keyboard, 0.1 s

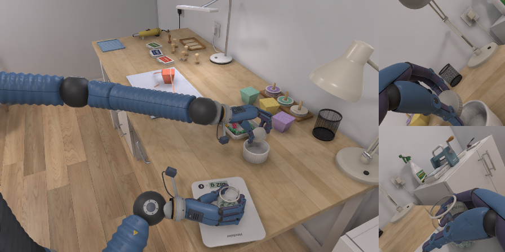R 118 621 512, 70 21 68, 70 -1 -72, 40, tips 12 16 147, 22 74 139, 5 67 141, -11 79 138. L 233 586 730, 51 85 16, -81 53 -25, 52, tips 15 -8 144, 23 -74 142, 6 -76 143, -11 -69 138. Camera 680, 0 60 80, 100 0 0

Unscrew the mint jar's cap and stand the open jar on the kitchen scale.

R> x14 L> x15
